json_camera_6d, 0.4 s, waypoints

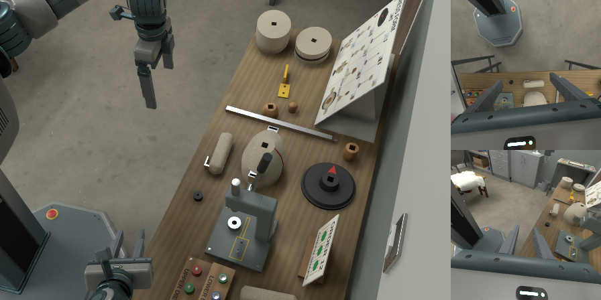R -217 198 1094, -3 -37 93, 100 -3 2, 37. L -164 -168 1198, -1 57 82, 24 -80 56, 128. Camera 1990, 0 -57 -82
{"right": {"position": [-0.217, 0.198, 1.094], "rotation": [-0.019, -0.927, -0.375, 0.999, -0.027, 0.017], "gripper": 0.037}, "left": {"position": [-0.164, -0.168, 1.198], "rotation": [-0.972, -0.197, 0.131, 0.237, -0.796, 0.557], "gripper": 0.128}}

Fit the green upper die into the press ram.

{"right": {"position": [-0.180, 0.253, 1.120], "rotation": [0.141, -0.716, -0.683, 0.817, 0.474, -0.328], "gripper": 0.037}, "left": {"position": [-0.164, -0.167, 1.198], "rotation": [-0.972, -0.197, 0.132, 0.237, -0.796, 0.557], "gripper": 0.128}}
